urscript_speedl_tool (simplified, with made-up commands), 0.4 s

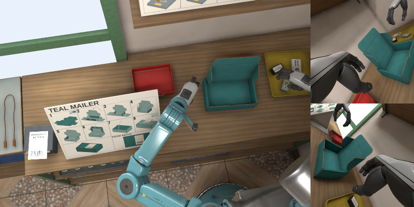R 518 1225 487, -20 93 31, -74 -34 57, 42, tips 15 18 124, 21 75 125, 4 76 125. L 136 1208 434, 15 94 31, -41 34 -85, 47, tips 15 -16 124, 21 -78 125, 4 -78 125. Base. Camera 2196, 0 95 31, 100 0 0

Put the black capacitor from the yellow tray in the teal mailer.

right: speedl(in_tool([-0.068, 0.028, 0.013, 0.19, 0.15, 0.33]), a=5)
right: rq_move(129)
right: set_thumb([0.000, -0.004, 0.000])
right: set_index([0.000, 0.005, 0.000])
right: set_middle([0.000, 0.003, 0.000])
left: speedl(in_tool([0.000, 0.000, 0.000, 0.00, 0.00, 0.00]), a=5)
left: rq_move(131)
left: set_thumb([0.000, 0.000, 0.000])
left: set_index([0.000, 0.000, 0.000])
left: set_middle([0.000, 0.000, 0.000])
set_base([0.000, 0.000, 0.000])
